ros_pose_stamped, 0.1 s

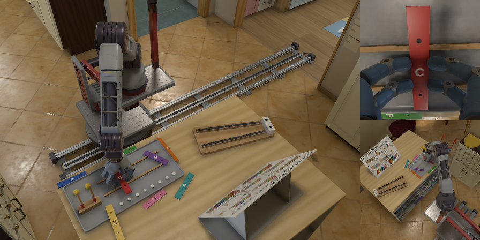R 785 -319 14, 1 0 -100, 0 -100 0, 20, tips 18 -18 130, 18 18 130, -18 18 130, -18 -18 130. Base. Camera 1509 -539 1204, -54 39 -75, 56 83 2
pose: {position: {x: 0.7854, y: -0.3195, z: 0.0142}, orientation: {x: 1.000, y: 0.000, z: 0.003, w: 0.002}}
gripper: {position: 0.0201}
thumb: {thumb_x: 0.0184, thumb_y: -0.0183, thumb_z: 0.1302}
index: {index_x: 0.0184, index_y: 0.0178, index_z: 0.1304}
middle: {middle_x: -0.0184, middle_y: 0.0179, middle_z: 0.1303}
ring: {ring_x: -0.0184, ring_y: -0.0182, ring_z: 0.1303}
base: {forward: 0.0000, left: 0.0000, turn_left: 0.000}

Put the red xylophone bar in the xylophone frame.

pose: {position: {x: 0.7849, y: -0.3181, z: 0.0242}, orientation: {x: 1.000, y: 0.000, z: 0.004, w: 0.002}}
gripper: {position: 0.0051}
thumb: {thumb_x: 0.0184, thumb_y: -0.0133, thumb_z: 0.1281}
index: {index_x: 0.0184, index_y: 0.0089, index_z: 0.1264}
middle: {middle_x: -0.0184, middle_y: 0.0089, middle_z: 0.1263}
ring: {ring_x: -0.0184, ring_y: -0.0082, ring_z: 0.1253}
